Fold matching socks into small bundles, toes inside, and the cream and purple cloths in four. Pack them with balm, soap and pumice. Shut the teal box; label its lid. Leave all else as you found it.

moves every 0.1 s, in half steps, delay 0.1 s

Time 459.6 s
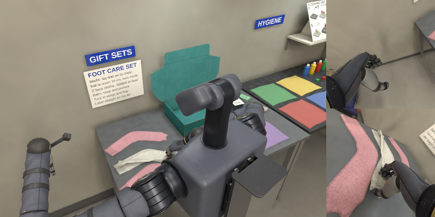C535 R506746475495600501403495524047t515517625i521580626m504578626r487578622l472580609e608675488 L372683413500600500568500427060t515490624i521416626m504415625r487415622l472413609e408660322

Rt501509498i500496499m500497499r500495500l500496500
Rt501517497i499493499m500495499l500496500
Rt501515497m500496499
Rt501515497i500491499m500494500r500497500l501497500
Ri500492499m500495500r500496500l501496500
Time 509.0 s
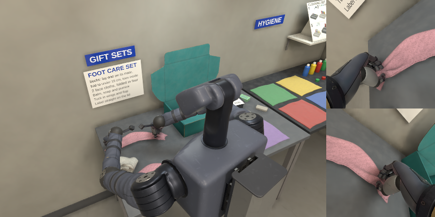C535 R476746526500600502479498598011t517540620i521563623m504568623r488568622l472570609e557668497 L417746504499600501556502417014t516463621i521435624m504431624r487432622l472430609e437691403

Rt500498502i500499501r500495500l501495500 Lt499502501m500502500r500504500l500504500
Rt499496502i500500501m500498501r500496500l500496500 Lt499504501r500504500l500504500
R500510500t499494502i500502501r500497500l500497500 Lt499505502i500500501m500501501
Rt499495502m500500501l500499500 L498512499i500499501r500501500l500501500
R501510498t499494502i500503501r500501500l500501500 Lt499507502i500498501m500499501r500497500l500496500
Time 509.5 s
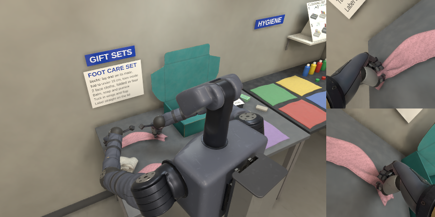C535 R476746526500600503479497598010t516537622i521561624m504564624r488562622l472564609e557668497 L417746504498600502555502417015t516465623i521437625m504434625r487438622l472436609e437691403

Rt499492502i500504501m500502501r500503500l500503500 Lt499507502m500501501
Rt499494502i500504501m500501501r500502500l500502500 Lt499505502i501498501m500500501r500499500l501499500
Rt500498501i500502501r500498500l500498500 Lt500499500i501500500r500504500l501505500
Rt501506499i500497500m500499500 L501514498t501490498i500505499m500502499r500505500
Rt501513496i500493498m500497499l500497500 Lt502484494i499509497m500505498r500504500l500504500
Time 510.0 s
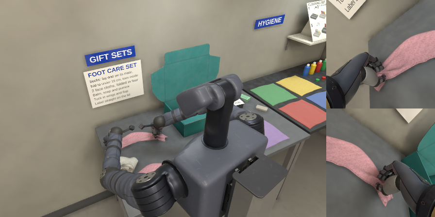C535 R476746526500600502479498598014t515535623i521563624m504564625r487563622l472565609e557668497 L417746504499600502555502417017t515467624i521436625m504435625r487437622l473436610e437691403

Rt502515495i500492498m500496499r500498500l500498500 Lt501487496i499507498m500504499
Rt501511496m500496499r500498500l500498500 Lt501490496i500506498m500503499r500501500l500501500
R501510498 Lt501491497i500505499
Rt501508497i500495499m500498500r500498500l500498500 Lm500503500r500501500l500501500
Ri500494499 Li500506499
Rt501508497m500498500 L498512499t501490496i500507498r500502500l500502500
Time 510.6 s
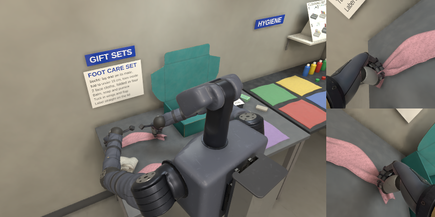C535 R476746526500600503479497598001t516544621i521559624m504560624r488559622l472561609e557668497 L417746504499600502555502417002t516458621i521441624m504439624r487441622l473439610e437691403

Rt501509497m500498500r500499500l500499500 Lm500503499
Ri499493498m500497499r500499500
Rt501510496r500498500l500498500 Lr500501500
Rm500497499
Lt501489496
Li499507498l500501500
L501514498
Ri500492498
L498514499i500508498
Lt501489496r500501500
Rt501511496r500499500 Lm500503500
Rm500497499 Lt501488495l500501500
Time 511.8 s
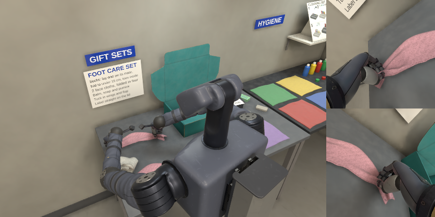C535 R476746526499600503479497598000t516544621i521558624m504559624r488556622l472558609e557668497 L417746504499600502555502417002t516458622i521442624m504440624r487443622l473442609e437691403

Rl500499500 Li500508497
R500508500i500492497m500496499 L499510497t501487495m500503499r500501500
R500500500i500491497 L499504497
R500490500r500499500 L500494500
R500480500498500499500t501511495 L500482500i499509497
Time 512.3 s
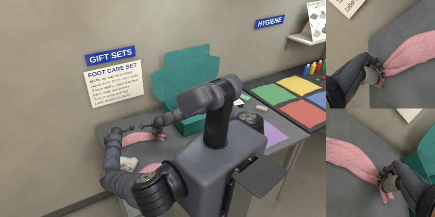C535 R477746526500600502479498598000t516544622i521559625m504558624r488555622l472557609e557667497 L417746504499600501556502417002t517458622i521442624m504441624r487445622l473442609e437691403

R500470500t501512495l501499500 L501470498l500501500
R501466498497500501500 L499464497498498499500
R501462498 L499462497m500504499
R501460498498502499500 L501460498498500499500t501487495
R501460498m500496499 L501458498
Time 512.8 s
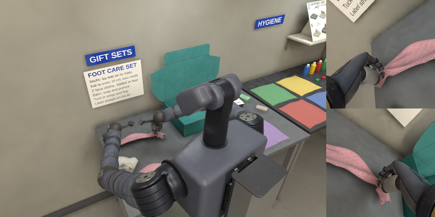C535 R477738526500600501479499598000t516544622i521559625m504558624r488554622l473556609e559663499 L417738504499600500556501417001t516458622i521441625m504441624r487445622l472443609e435690403

R502458496496500498500 L502456496498500499500i500510497r500501500
R504458493 L504454493
R507456490i499490497 L505454489l500501500
R509458482r500499500 L508456484t501486494
R511456477 L511454477i499510496m501504498
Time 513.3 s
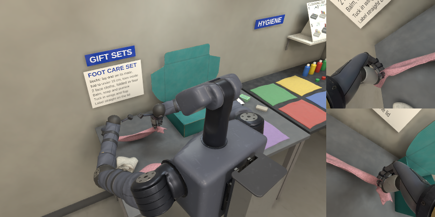C535 R478726524500600499479501598000t516544622i521558625m504557624r488554622l473556609e562657500 L417726502500600499556500417001t517458623i522442625m504442625r487446622l472444609e431687402

R514460471t501513495l500499500 L515456469e478494481
R516462468 L517460466
R517468466 L518466464
R515474465m501496498 L518474462
R516484463i500490496r500499500 L518482462
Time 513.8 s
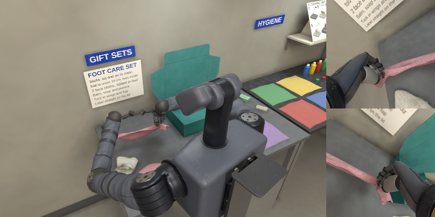C535 R481715516500600499479501598000t516544622i521558625m504557625r488554622l473555609e566652502 L422714494499600500556500417001t517458623i521442625m504442624r487446622l472444609e426686396

R518492464 L518490462
R518496464 L519496460
R519500460 L518500458
R520502459 L520500454
R519502456 L522500451
